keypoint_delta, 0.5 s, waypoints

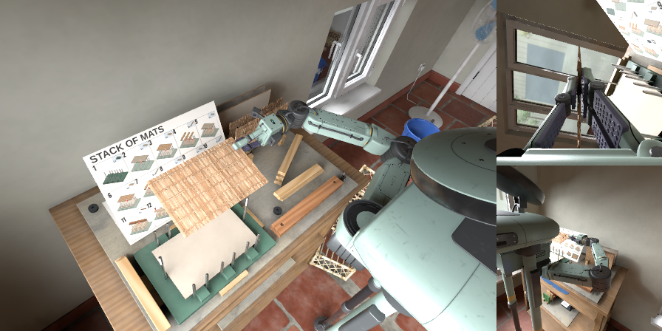R 36 612 593, -76 1 -65, -15 97 20, 5. Base. Camera 891, 8 76 65, 99 -11 0

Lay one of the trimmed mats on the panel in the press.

R501500500500504502501495500 B501508510
